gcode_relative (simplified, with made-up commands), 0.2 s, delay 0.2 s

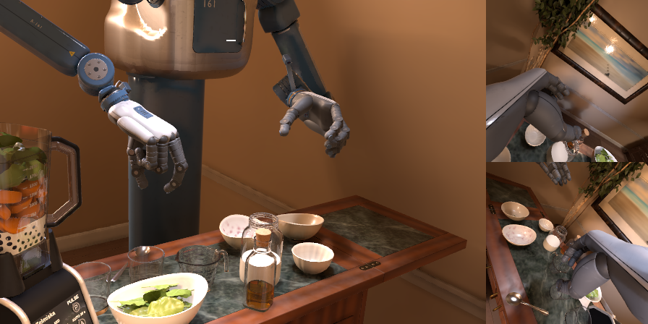R 477 -369 1139, 7 4 -100, 82 57 8, 48, tips 21 32 176, 34 101 178, 9 101 178, -14 57 94, -30 55 85. L 615 -35 1251, 47 -81 -35, -87 -50 0, 91, tips 21 -10 176, 30 -122 178, 5 -122 178, -18 -123 173, -39 -126 155. Camera 1509 -935 1551, -75 59 -29, 60 79 6

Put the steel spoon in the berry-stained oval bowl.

T1 G91 G1 X-16.7 Y-8.3 Z-43.9 A0.2 B-0.3 C0.0 S47.9
T2 G91 G1 X-0.3 Y-1.0 Z0.0 A0.0 B0.0 C0.0 S90.5
